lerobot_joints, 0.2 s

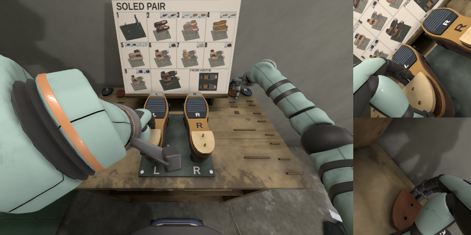R joints 77 47 -34 57 74 -76 35, 756 -308 15, 0 0 -100, 100 6 0, 65, tips 13 1 104, 18 78 105, 4 78 105. L joints 134 60 -78 143 121 -108 148, 379 67 173, 0 -1 -100, -100 0 0, 55, tips 13 -5 105, 18 -72 106, 4 -72 105. Torso joints 124. Base. Head 0 33. Camera 236 -1 421, 65 0 -76, 0 -100 0
{"right_j1.pos": 76.7, "right_j2.pos": 47.4, "right_j3.pos": -33.8, "right_j4.pos": 56.7, "right_j5.pos": 74.5, "right_j6.pos": -75.7, "right_j7.pos": 35.2, "right_grip.pos": 81, "right_thumb_x.pos": 12.8, "right_thumb_y.pos": 0.6, "right_thumb_z.pos": 104.3, "right_index_x.pos": 17.9, "right_index_y.pos": 77.9, "right_index_z.pos": 104.9, "right_middle_x.pos": 3.7, "right_middle_y.pos": 78.5, "right_middle_z.pos": 105.3, "left_j1.pos": 134.5, "left_j2.pos": 60.1, "left_j3.pos": -78.2, "left_j4.pos": 143.2, "left_j5.pos": 121.4, "left_j6.pos": -107.7, "left_j7.pos": 148.0, "left_grip.pos": 68, "left_thumb_x.pos": 13.0, "left_thumb_y.pos": -4.5, "left_thumb_z.pos": 104.5, "left_index_x.pos": 18.0, "left_index_y.pos": -72.1, "left_index_z.pos": 105.6, "left_middle_x.pos": 3.9, "left_middle_y.pos": -72.3, "left_middle_z.pos": 105.1, "t1.pos": 123.6, "forward.pos": 0.0, "left.pos": 0.0, "turn_left.pos": 0.0, "pan.pos": 0.1, "tilt.pos": 32.6}

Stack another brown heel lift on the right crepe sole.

{"right_j1.pos": 76.7, "right_j2.pos": 47.4, "right_j3.pos": -33.8, "right_j4.pos": 56.7, "right_j5.pos": 74.4, "right_j6.pos": -75.7, "right_j7.pos": 35.2, "right_grip.pos": 68, "right_thumb_x.pos": 12.8, "right_thumb_y.pos": 6.4, "right_thumb_z.pos": 104.3, "right_index_x.pos": 17.9, "right_index_y.pos": 71.1, "right_index_z.pos": 104.9, "right_middle_x.pos": 3.7, "right_middle_y.pos": 73.4, "right_middle_z.pos": 105.3, "left_j1.pos": 133.7, "left_j2.pos": 59.7, "left_j3.pos": -78.9, "left_j4.pos": 143.9, "left_j5.pos": 119.8, "left_j6.pos": -107.5, "left_j7.pos": 148.9, "left_grip.pos": 50, "left_thumb_x.pos": 13.0, "left_thumb_y.pos": -18.8, "left_thumb_z.pos": 103.8, "left_index_x.pos": 17.7, "left_index_y.pos": -63.8, "left_index_z.pos": 105.4, "left_middle_x.pos": 4.0, "left_middle_y.pos": -66.7, "left_middle_z.pos": 104.4, "t1.pos": 123.6, "forward.pos": 0.0, "left.pos": 0.0, "turn_left.pos": 0.0, "pan.pos": -0.1, "tilt.pos": 32.4}
